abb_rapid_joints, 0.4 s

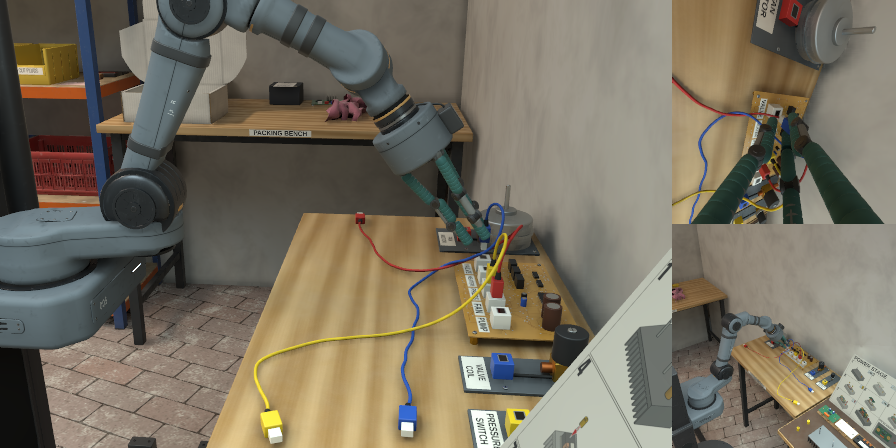R joints -15 10 12 106 -15 30 34, 702 66 75, 59 0 -81, 42 85 31, 21. Torso joints 594. Base. Camera 567 -848 406, -7 94 -34, 100 8 1
MoveAbsJ [-14.7,9.8,12.2,105.9,-14.5,30.1,34.0], vmax, fine, tool0;
g_MoveTo 20.9;
Set_torso [593.9];
Set_base [0.0,0.0,0.0];

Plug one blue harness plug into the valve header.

MoveAbsJ [-16.6,10.7,12.1,106.2,-15.9,30.1,36.1], vmax, fine, tool0;
g_MoveTo 11.9;
